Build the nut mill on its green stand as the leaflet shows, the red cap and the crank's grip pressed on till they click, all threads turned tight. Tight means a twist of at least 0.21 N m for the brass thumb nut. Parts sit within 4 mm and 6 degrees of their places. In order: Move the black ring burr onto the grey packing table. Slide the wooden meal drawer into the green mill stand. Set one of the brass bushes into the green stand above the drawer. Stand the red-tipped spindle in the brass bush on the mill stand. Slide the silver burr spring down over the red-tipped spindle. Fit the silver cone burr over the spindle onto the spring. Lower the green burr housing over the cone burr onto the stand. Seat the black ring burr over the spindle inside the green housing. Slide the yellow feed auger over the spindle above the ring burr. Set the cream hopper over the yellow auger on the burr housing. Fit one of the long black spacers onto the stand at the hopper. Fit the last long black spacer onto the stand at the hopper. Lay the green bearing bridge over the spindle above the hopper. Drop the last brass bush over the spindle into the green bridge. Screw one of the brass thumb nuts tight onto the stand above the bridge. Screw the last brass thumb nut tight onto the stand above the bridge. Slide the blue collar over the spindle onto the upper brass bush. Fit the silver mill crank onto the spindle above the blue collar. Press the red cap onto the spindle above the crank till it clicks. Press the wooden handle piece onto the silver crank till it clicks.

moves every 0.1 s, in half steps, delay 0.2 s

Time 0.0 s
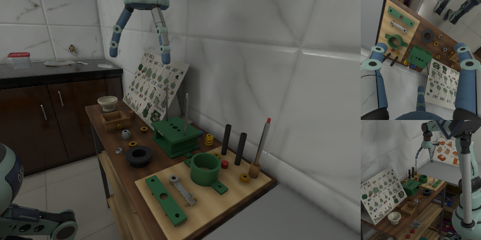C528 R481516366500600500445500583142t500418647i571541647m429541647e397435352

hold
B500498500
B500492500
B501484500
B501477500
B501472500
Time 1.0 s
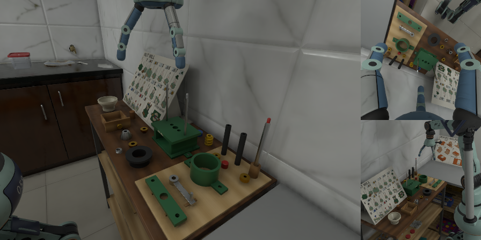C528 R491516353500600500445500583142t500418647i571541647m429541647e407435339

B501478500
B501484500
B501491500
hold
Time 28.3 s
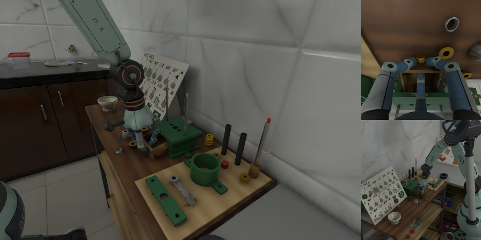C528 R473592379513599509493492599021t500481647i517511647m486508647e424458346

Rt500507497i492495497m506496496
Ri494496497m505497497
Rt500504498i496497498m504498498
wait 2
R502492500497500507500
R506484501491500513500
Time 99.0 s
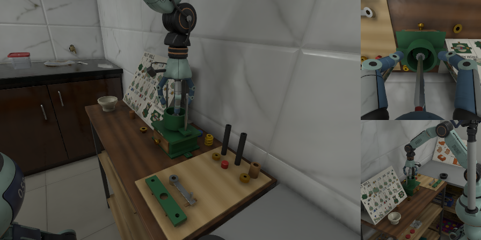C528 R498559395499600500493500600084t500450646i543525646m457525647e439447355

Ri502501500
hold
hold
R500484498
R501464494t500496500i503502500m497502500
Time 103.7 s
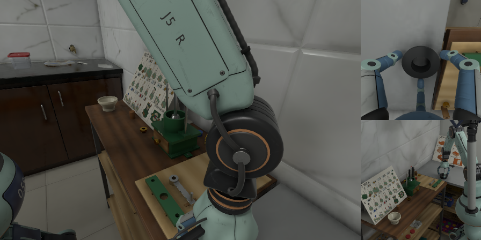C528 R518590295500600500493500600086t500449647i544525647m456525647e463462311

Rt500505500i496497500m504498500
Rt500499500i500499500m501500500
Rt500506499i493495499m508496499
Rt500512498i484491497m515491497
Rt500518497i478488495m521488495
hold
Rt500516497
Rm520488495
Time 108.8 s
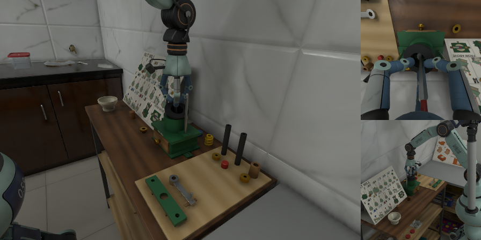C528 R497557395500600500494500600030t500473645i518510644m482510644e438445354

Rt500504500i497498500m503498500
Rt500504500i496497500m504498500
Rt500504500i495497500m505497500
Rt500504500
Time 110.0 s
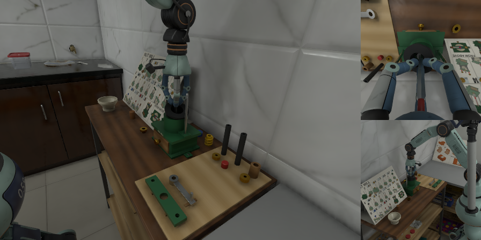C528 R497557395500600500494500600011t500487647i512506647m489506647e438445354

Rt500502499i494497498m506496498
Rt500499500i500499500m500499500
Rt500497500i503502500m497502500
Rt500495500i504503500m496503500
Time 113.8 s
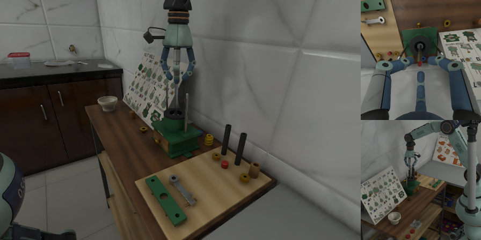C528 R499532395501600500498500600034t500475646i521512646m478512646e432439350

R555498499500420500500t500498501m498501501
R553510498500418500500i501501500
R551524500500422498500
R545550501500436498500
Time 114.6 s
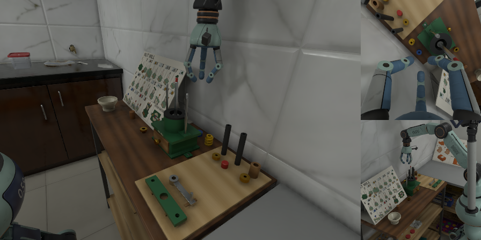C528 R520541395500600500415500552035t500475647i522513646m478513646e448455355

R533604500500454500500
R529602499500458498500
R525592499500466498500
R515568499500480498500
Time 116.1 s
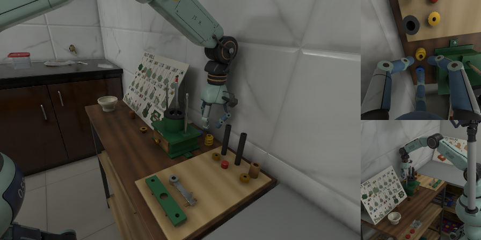C528 R529578395500600500400500507035t500475647i522513646m478513646e461475359

R498544500
R500538500
R500528500t500505500i496498500m504498500
R500516500
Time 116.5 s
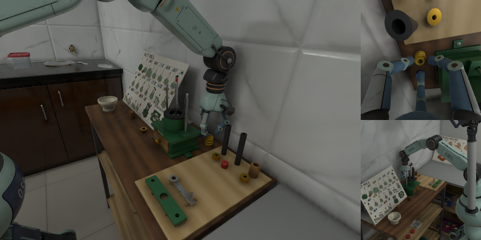C528 R529586395500600500401500510035t500475647i522513646m478513646e463480360

Rt500505500i496498500m504498500
Rt500506500i496498500m504497500
Rt500504498i496498498m504497498
Rt500509495i489493494m511493494
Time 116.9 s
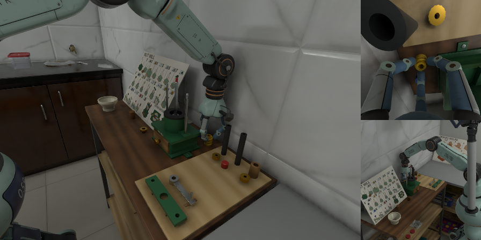C528 R529589395500600500401500510027t500480647i519511647m481511647e463481361

Rt500514493i482489490m518489490
Rt500515493i482489490m519489489
Rt500514493m518489490
hold
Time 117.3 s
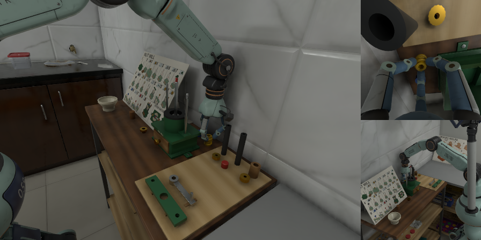C528 R529589395500600500401500510024t500481646i518510646m483510646e463481361

Ri482490490
hold
hold
R500484500
R500464500
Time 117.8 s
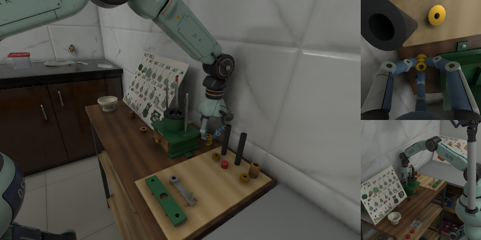C528 R529589395500600500401500510024t500481646i518510646m483510646e463481361

R500436500
R496418501
R485402501500502500500
R475398501
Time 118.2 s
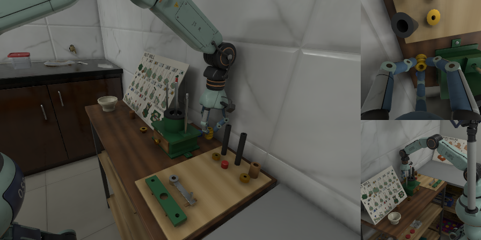C528 R529577395500600500401500510024t500481646i518510646m483510646e460474359

R469396502500502502500
R467398504500504502500
R469398504
R469396504500502500500
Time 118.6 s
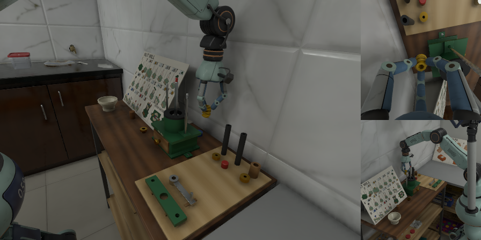C528 R523554395500600500401500513024t500481646i518510646m483510646e452459357

R469396502500504500500
R467400502500504502500
R458412504500504502500
R450426505500504502500
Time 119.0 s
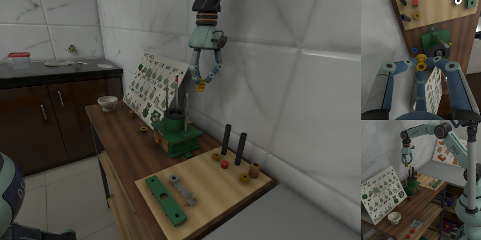C528 R516532396500600500401500515024t500481646i518510646m483510646e443448353

R434456505500506502500
R426484506500508500500
R438500506500506500500
R458502504
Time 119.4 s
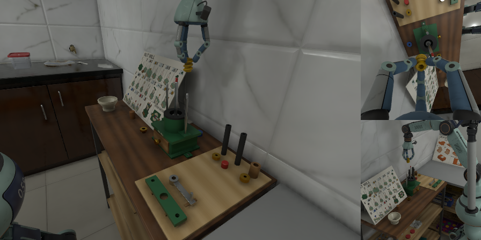C528 R500522398501600500402501520024t500481646i518510646m483510646e432439350

R481504502500502502500
hold
hold
hold
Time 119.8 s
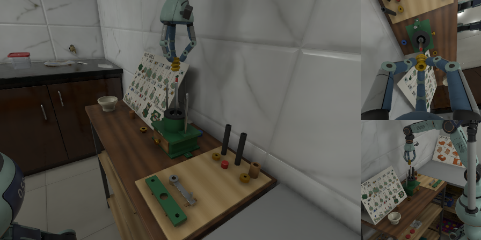C528 R497522398500600500402500522024t500481646i518510646m483510646e428437349

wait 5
R500502498
R501504494
R503506493
R504506491
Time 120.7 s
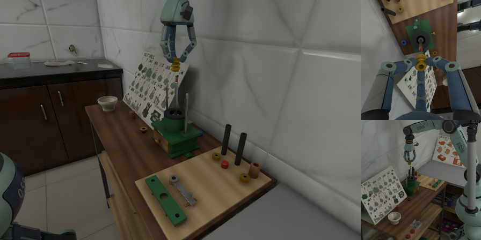C528 R497523397500600500402500521024t500481646i518510646m483510646e428437349

R502508490
R502508492
R503508493
R503508493502498500500
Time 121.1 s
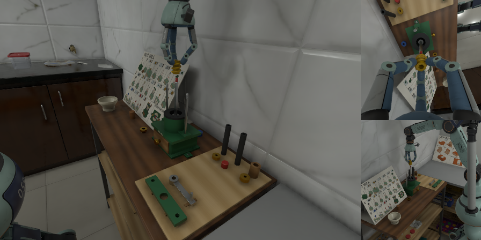C528 R497524396500600500402500521024t500481646i518510646m483510646e429437349

R503508494
R500510498
R500512500
R500512500
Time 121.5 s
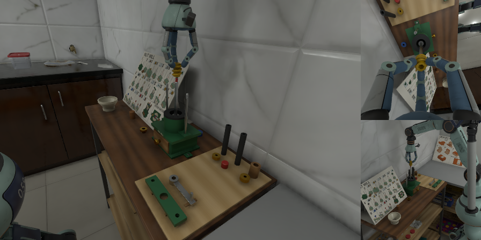C528 R498527395499600501402499521024t500481646i518510646m483510646e429437348

R500510500
R500510500t500513494i481491490
R500510500
R500508500
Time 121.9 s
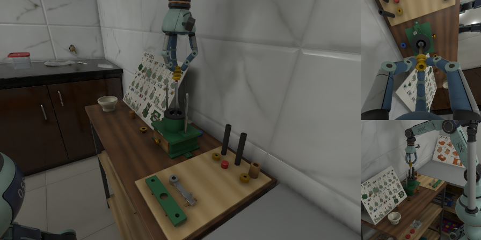C528 R498529395500600501402499521024t500481646i518510646m483510646e430438349

R500504500
R500502500
R500504500
R500508500
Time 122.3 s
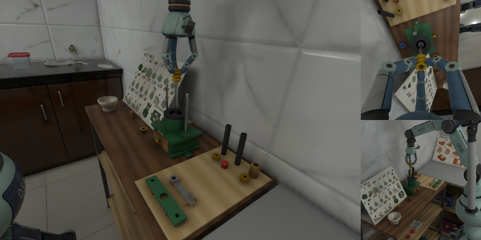C528 R498530395499600501402499521024t500481646i517511646m483510646e430438349

R500512500
R500510500
R500506500
hold
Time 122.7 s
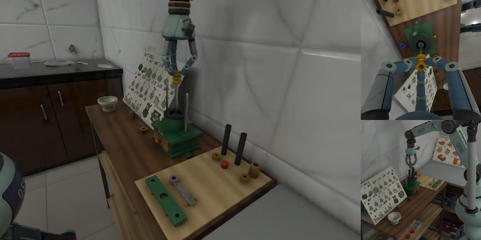C528 R498532395500600501402499521024t500481646i517511646m483510646e430438349

hold
R500512500
R500528500i482490490m519490489
R500544500
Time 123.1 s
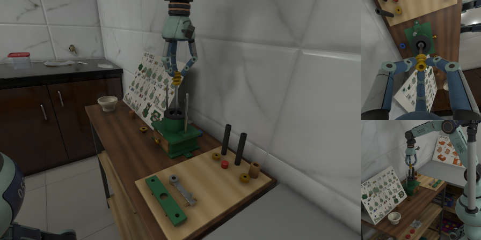C528 R498533395500600501402499521024t500481646i517511646m483510646e431438349

R500556502
R500562502
R500562502
R500560502
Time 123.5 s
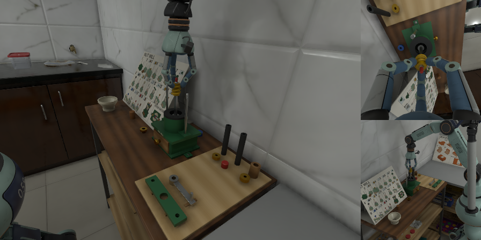C528 R498545395499600501402499521024t500481646i518510646m483511646e434441352

R500558502
R500544500
R500528500t500510496i486493493m514492493
R500514500t500503499i495497498m505497498
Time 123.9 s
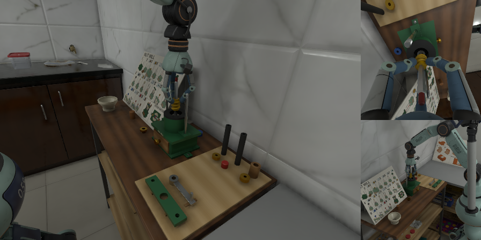C528 R498557395499600501402499520024t500481646i518510646m483511646e438445354

Rt500499500i501500500m499500500
Rt500497500i503502500m497502500
Rt500495500i504503500m496502500
Rt500494500i505503500m495503500
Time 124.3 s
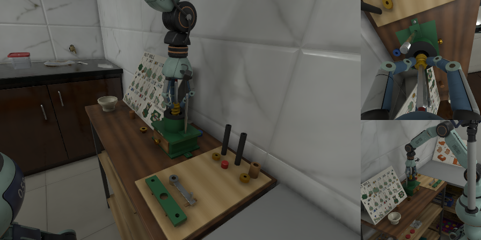C528 R498558395499600501402499520028t500479646i520511646m481512646e439446355

Ri503502500m496502500
Rm498501500
hold
hold
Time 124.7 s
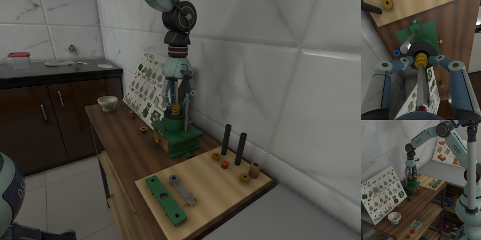C528 R498558395500600501402499520039t500473647i524514646m477514646e439446355

R500482500
R500458502t500493500i506503500m494503500
R495430503500502500500t500482500i516509500m484509500
R491408506500504500500t500471500i525514500m475514500
R486396509500506500500t500474500i523513500m476513500
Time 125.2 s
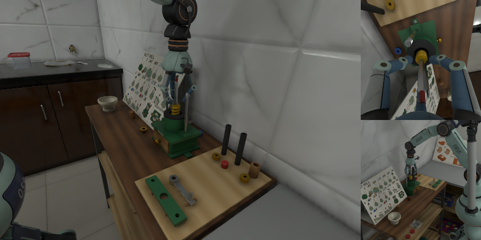C528 R497550395500600501402499521053t500465647i529517646m471517647e435443353

R481396515498508500500i515509500
R466416526498514502500
R449450541500522502500
R432486556500530500500
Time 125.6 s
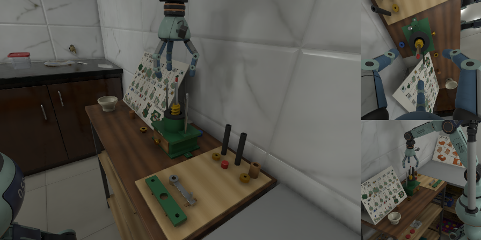C528 R493529399500600501404500528104t500440647i552530647m448530647e427437350

R418514566500534502500
R416536567500534502500
R418548566500536500500
R418550564502536500500
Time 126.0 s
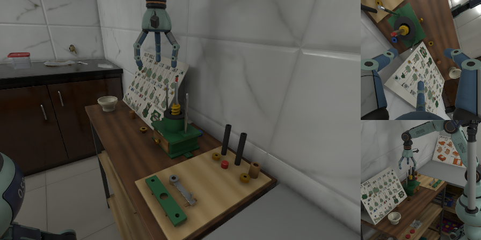C528 R477530412500600500413500550106t500439647i552530647m447530647e421435353

R418550566502536502500
R420550566500536502500
R420550564500534502500
R420548564502534500500
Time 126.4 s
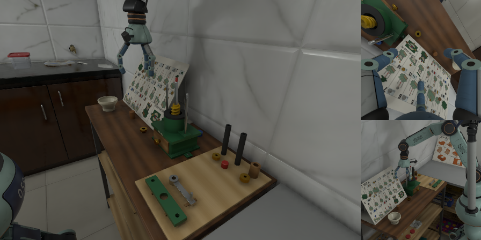C528 R459541427500600500430500571106t500439647i552530647m447530647e419438361

R418548564502534500500
R418550564502536500500
R420550564500536502500
R418550564500534502500
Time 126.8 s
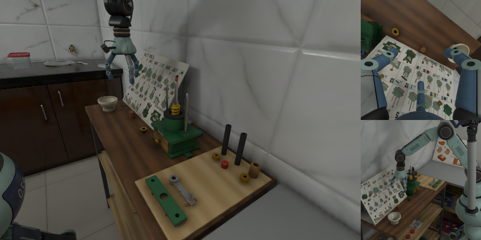C528 R442552441501600500451500587106t500439647i552530647m447530647e415443372

R418550564502534500500
R420550564502536500500
R420550564502534500500
R430550556500530500500
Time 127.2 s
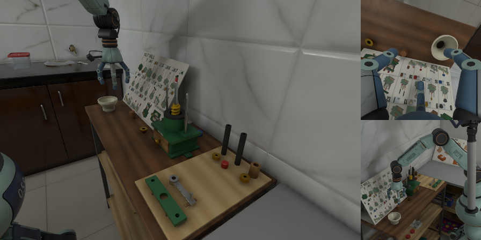C528 R424562455501600500475501597106t500439647i552530647m447530647e410451385

R445548544500526500500
R466544526502516500500
R488534510
R498520500
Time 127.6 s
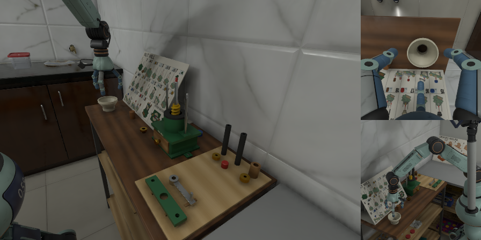C528 R412573465501600499494501600106t500439647i552530647m447530647e405461394

hold
hold
hold
hold
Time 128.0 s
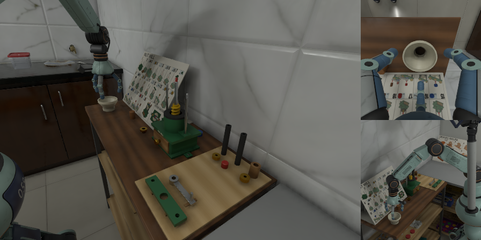C528 R412575465501600500494500600106t500439647i552530647m447530647e405462395

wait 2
R502510500
R504522499
R504532499
R504536499500500502500
R502530498
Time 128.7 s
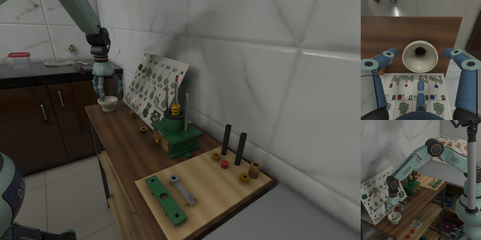C528 R412578465501600500494500600106t500439647i552530647m447530647e406464396

R502520500t500507500i496497500m504498500
R500510500
R500504500t500505500i496498500m505498500
Ri496498500m505498500
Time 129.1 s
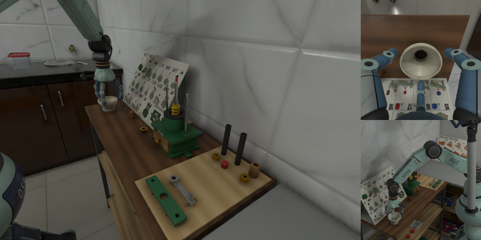C528 R413584465500600500493500600101t500443647i551529647m449529647e406467398

Ri496498500m504497500
Rt500501500i496497500m504497500
Rt500502500i496497500m504497500
Rt500503500i501500500m505498500
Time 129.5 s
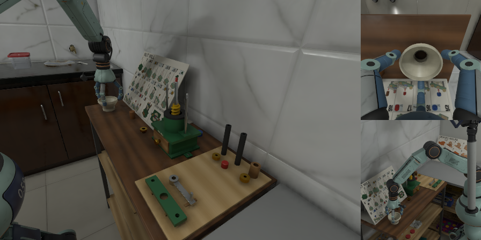C528 R413584465500600500494500600092t500446647i546527647m454527647e406467398

Rt500499500i499500500m501500500
Rt500504500i492496500m507496500
Rt500510499i484491498m513492498
Rt500514499i481489497m519489497
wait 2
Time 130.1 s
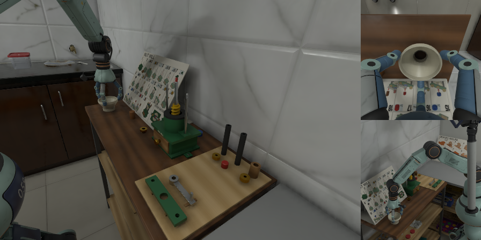C528 R413584465500600500494500600086t500447647i544525647m457525647e406467398

R500482498
R505464495
R524452480
R548446464
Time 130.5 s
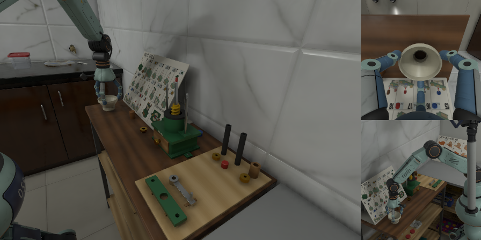C528 R413581464500600500493500600086t500447647i544525647m457525647e406464396

R562440451
R570440444
R572442443
R573444441
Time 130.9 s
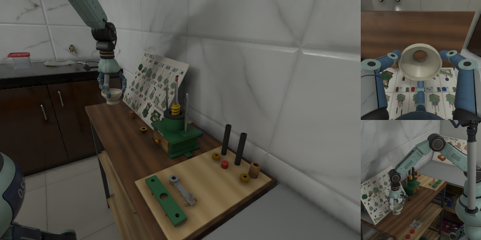C528 R426568454500600500494500600086t500447647i544525647m457525647e411454386

R575444441
R574442443
R572440443
R572442443
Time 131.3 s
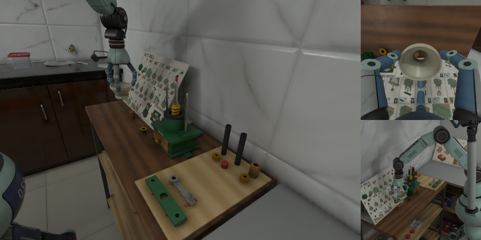C528 R441556441499600500493500600086t500447647i544525647m457525647e416445374

R572442443
R572442443
R572442443
R572442443
